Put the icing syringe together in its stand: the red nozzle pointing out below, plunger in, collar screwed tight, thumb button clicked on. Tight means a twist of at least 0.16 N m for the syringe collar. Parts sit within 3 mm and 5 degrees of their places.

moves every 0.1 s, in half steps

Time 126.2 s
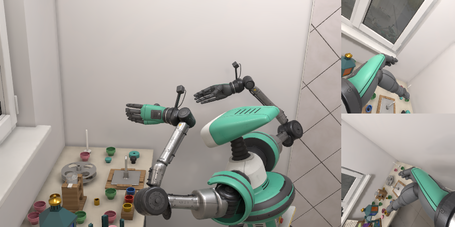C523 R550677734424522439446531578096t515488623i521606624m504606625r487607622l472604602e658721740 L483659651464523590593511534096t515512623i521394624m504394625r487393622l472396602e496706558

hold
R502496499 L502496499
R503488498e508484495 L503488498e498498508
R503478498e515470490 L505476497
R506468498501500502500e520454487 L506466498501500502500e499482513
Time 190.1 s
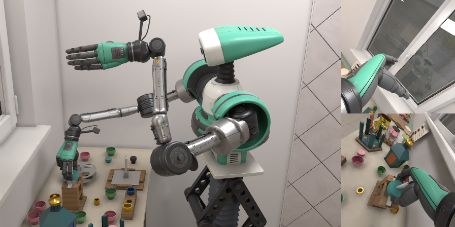C523 R410735650501600500482500402049t515515624i524579625m506579625r490540563l479539557e487678704 L443584572417523551554511583096t515512623i521394624m504394625r487393622l472396602e511649526

R498500501500580500500l500500498
R499500503501600502500i499491499r500500497l500500498
R499498503501602502500e539522539
R498498501500602500500r500501497l500501498
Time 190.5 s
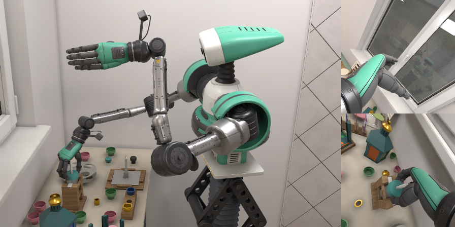C523 R410736651502600501430501429049t515515624i524579625m506579625r490540559l479540554e495682713 L444584572417523551554511583096t515512623i521394624m504394625r487393622l472396602e511649526

R497500499500604500500
R498498501500608500500
R498498501501612502500r500501498l500501498
R499498503501616502500
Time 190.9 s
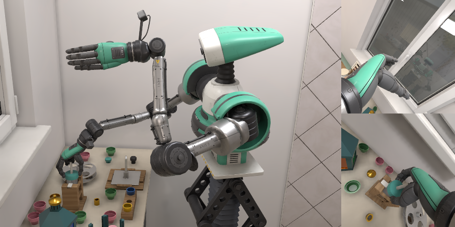C523 R409736651502600499400502494049t515515624i524579625m506579625r490541557l478541552e497688709 L443584572417523551554511583096t515512623i521394624m504394625r487393622l472396602e511649526

R499498503503616501500
R500498504504618500500r499502499
R500498504504618500500e465492390
R502498503504600500500
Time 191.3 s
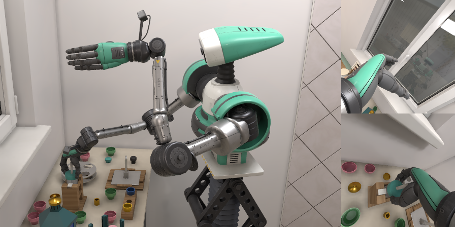C523 R409736651501600499427502568049t515514624i524578625m507578625r490543556l478541551e493691689 L443584572417523551554511584096t515512623i521394624m504394625r487393622l472396602e511649526

R504498502503558501500
hold
R502498503
hold
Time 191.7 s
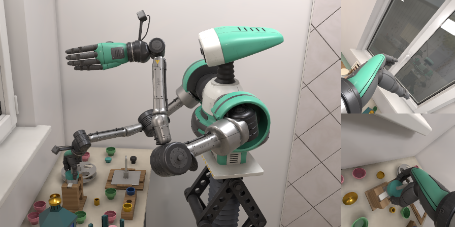C523 R409736651501600499447501585049t515514624i524578625m506578625r490543556l478541551e491690682 L443584572417523551554511583096t515512623i521394624m504394625r487393622l472396602e511649526

Rt501516498i499493499m499493498
Rt500507500i500497500m500497500
R500498500t500499500i500501500m500501500
R501498497500498500500t500499500
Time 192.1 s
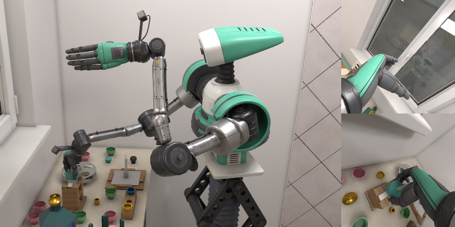C523 R409736651501600500447501585052t516512624i524579625m506579625r490543556l478541551e491689682 L443584572417523551554511583096t515512623i521394624m504394625r487393622l472396602e511649526

R503500493t500499500i500502500m500502500
R504500495500498500500t500499500i500503500m500502500
R502500496500494500500t500496500i500505500m500505500
R500500500500462500500t500495500i500506500m500507500r500499502l501498503
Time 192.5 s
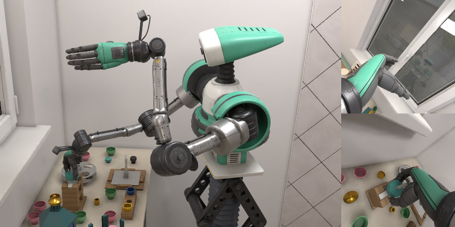C523 R410736650501600500444501583059t516510624i524584625m506583625r490543556l478541551e491690682 L443584572417523551554511583096t515512623i521394624m504394625r487393622l472396602e511649526

R500500500499420498500i500504500m500505500r500498506l501498505
R501500502499392498500t500499500m500502500r500498504l500499504e529508608
R501500502497384499500r500499506l500500502
R501502502497384499500r500499505l500500502
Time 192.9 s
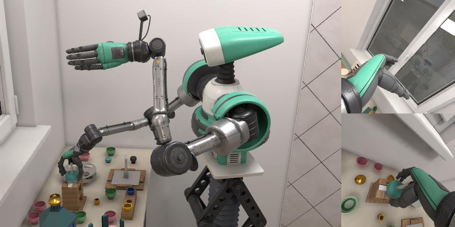C523 R410736651502600500403502525064t515507624i524586625m506587625r490541562l478540555e496691699 L444584572417523551554511583096t515512623i521394624m504394625r487393622l472396602e511650526

R500500500497384499500r500499505
R500498500497386502500r500500502
R498498501497390502500r500500501l501500502
R498498501496396500500e480454532
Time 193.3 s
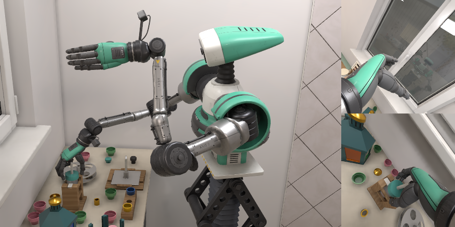C523 R410736650502600501413502450064t515507624i524586625m506587625r490540566l479539558e497686713 L444584572417523551554511583096t515512623i521394624m504394625r487393622l472396602e511649526

R497496502497400499500
R498496504497402499500l500500501
R498500501497398499500
R499498498497402499500
